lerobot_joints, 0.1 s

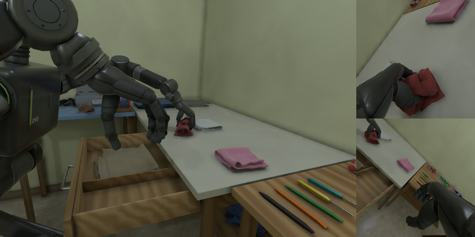R joints 137 86 -100 118 99 -71 11, 440 -339 1002, 8 4 -100, 91 41 9, 53, tips 15 13 125, 21 81 126, 4 81 125, -13 81 121, -27 82 110. L joints 119 43 -123 84 91 -43 29, 634 250 823, -8 2 -100, -97 25 8, 21, tips 15 -24 124, 21 -59 125, 4 -61 125, -13 -56 122, -28 -57 109. Torso joints 173. Base. Camera 474 -700 1139, 13 96 -26, 99 -12 4
{"right_j1.pos": 137.3, "right_j2.pos": 85.7, "right_j3.pos": -99.5, "right_j4.pos": 118.2, "right_j5.pos": 98.5, "right_j6.pos": -71.2, "right_j7.pos": 10.7, "right_grip.pos": 55, "right_thumb_x.pos": 14.8, "right_thumb_y.pos": 12.8, "right_thumb_z.pos": 124.6, "right_index_x.pos": 20.7, "right_index_y.pos": 80.7, "right_index_z.pos": 125.5, "right_middle_x.pos": 3.8, "right_middle_y.pos": 80.6, "right_middle_z.pos": 125.1, "right_ring_x.pos": -13.0, "right_ring_y.pos": 80.8, "right_ring_z.pos": 121.2, "right_little_x.pos": -27.2, "right_little_y.pos": 82.1, "right_little_z.pos": 109.6, "left_j1.pos": 119.4, "left_j2.pos": 43.0, "left_j3.pos": -123.4, "left_j4.pos": 84.2, "left_j5.pos": 90.7, "left_j6.pos": -42.6, "left_j7.pos": 29.0, "left_grip.pos": 22, "left_thumb_x.pos": 15.5, "left_thumb_y.pos": -24.2, "left_thumb_z.pos": 124.5, "left_index_x.pos": 21.0, "left_index_y.pos": -59.4, "left_index_z.pos": 125.1, "left_middle_x.pos": 4.5, "left_middle_y.pos": -60.5, "left_middle_z.pos": 125.2, "left_ring_x.pos": -12.9, "left_ring_y.pos": -55.5, "left_ring_z.pos": 122.0, "left_little_x.pos": -28.0, "left_little_y.pos": -56.9, "left_little_z.pos": 109.2, "t1.pos": 173.0, "forward.pos": 0.0, "left.pos": 0.0, "turn_left.pos": 0.0}

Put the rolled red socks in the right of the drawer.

{"right_j1.pos": 137.3, "right_j2.pos": 85.7, "right_j3.pos": -99.5, "right_j4.pos": 118.1, "right_j5.pos": 98.5, "right_j6.pos": -71.2, "right_j7.pos": 10.7, "right_grip.pos": 55, "right_thumb_x.pos": 14.6, "right_thumb_y.pos": 12.8, "right_thumb_z.pos": 124.6, "right_index_x.pos": 20.6, "right_index_y.pos": 80.6, "right_index_z.pos": 124.8, "right_middle_x.pos": 3.8, "right_middle_y.pos": 80.5, "right_middle_z.pos": 125.1, "right_ring_x.pos": -13.0, "right_ring_y.pos": 81.0, "right_ring_z.pos": 121.3, "right_little_x.pos": -27.2, "right_little_y.pos": 82.3, "right_little_z.pos": 109.6, "left_j1.pos": 119.3, "left_j2.pos": 43.0, "left_j3.pos": -123.4, "left_j4.pos": 84.2, "left_j5.pos": 90.7, "left_j6.pos": -42.6, "left_j7.pos": 29.0, "left_grip.pos": 1, "left_thumb_x.pos": 16.1, "left_thumb_y.pos": -39.3, "left_thumb_z.pos": 121.2, "left_index_x.pos": 20.3, "left_index_y.pos": -51.0, "left_index_z.pos": 123.2, "left_middle_x.pos": 4.4, "left_middle_y.pos": -54.6, "left_middle_z.pos": 123.4, "left_ring_x.pos": -12.9, "left_ring_y.pos": -53.1, "left_ring_z.pos": 121.9, "left_little_x.pos": -27.0, "left_little_y.pos": -54.1, "left_little_z.pos": 109.3, "t1.pos": 172.9, "forward.pos": 0.1, "left.pos": 0.0, "turn_left.pos": 0.0}
